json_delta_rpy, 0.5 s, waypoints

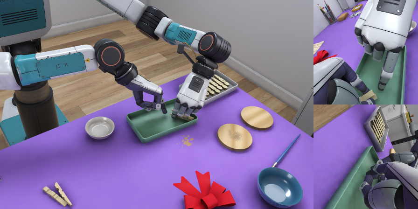R 611 162 789, 43 -16 -89, 20 98 -8, 0, tips 33 78 94, 29 110 115, 5 29 74, -8 26 69, -19 28 64. L 633 250 782, -21 -12 -97, -56 83 2, 0, tips 15 -40 121, 16 -60 122, 7 -33 71, -8 -28 65, -17 -31 57. Camera 1066 -221 1357, -56 51 -66, 61 79 9

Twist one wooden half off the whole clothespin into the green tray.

{"right": {"thumb": {"thumb_x": -0.1, "thumb_y": 0.3, "thumb_z": 0.4}, "index": {"index_x": -0.1, "index_y": -0.4, "index_z": 0.2}, "middle": {"middle_x": 0.0, "middle_y": -0.2, "middle_z": 0.3}, "ring": {"ring_x": -0.3, "ring_y": -0.4, "ring_z": -0.4}, "little": {"little_x": 0.9, "little_y": 0.3, "little_z": 0.6}}, "left": {"grip": 0.05, "thumb": {"thumb_x": 0.0, "thumb_y": 9.2, "thumb_z": 0.0}, "index": {"index_x": -1.0, "index_y": -5.5, "index_z": 1.0}, "middle": {"middle_x": 0.0, "middle_y": -2.4, "middle_z": 13.4}, "ring": {"ring_x": -1.0, "ring_y": -1.5, "ring_z": 7.8}, "little": {"little_x": -0.3, "little_y": -0.7, "little_z": 9.8}}}
